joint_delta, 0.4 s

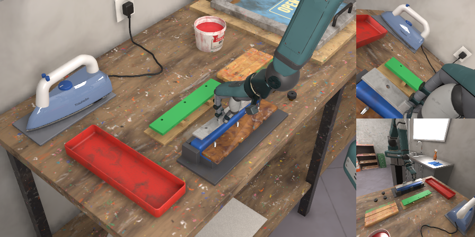R joints -39 43 122 -28 4, 451 345 105, 5 10 -99, 81 58 10, 0, tips 15 40 124, 21 54 126, 4 54 125. Torso joints 778. Base. Camera -442 640 955, 72 -14 -67, -20 -98 -1

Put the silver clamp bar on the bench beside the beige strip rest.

R512578291626514501t508547468i497465478m501483490 B500500500
